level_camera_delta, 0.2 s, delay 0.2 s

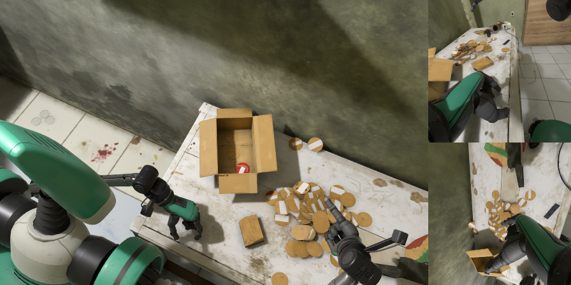R 278 1037 367, -29 29 91, 44 89 -15, 72, tips 15 -12 123, 15 106 124, 6 44 74, -10 40 66, -21 39 60. L -108 1244 373, 0 87 -49, -100 2 4, 28, tips 15 -17 124, 15 -76 125, 6 -44 74, -10 -40 66, -22 -39 60. Camera 1868, -2 88 48, 100 2 0

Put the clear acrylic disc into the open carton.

R500500500500500500499t500500500i500500500m500500500r500500500l500500500 L501510500501500501501t500500500m500500500r500500500l500500500
